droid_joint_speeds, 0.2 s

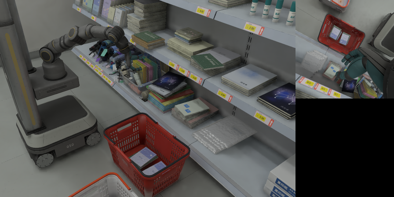R joints 50 53 -49 37 -120 -86 -58, 376 -528 724, 85 -29 -44, -42 14 -90, 32, tips 13 17 105, 18 62 105, 3 62 105. Torso joints 162. Base. Camera -343 -1595 1378, 48 68 -56, 81 -58 0

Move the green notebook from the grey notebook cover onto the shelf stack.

[0.02, 0.03, -0.07, -0.07, 0.08, -0.05, 0.01, 0.61, 0.000, 0.000, 0.000, 0.000, 0.000, 0.000, 0.000, 0.000, 0.000, 0.093, 0.000, 0.000, 0.00]
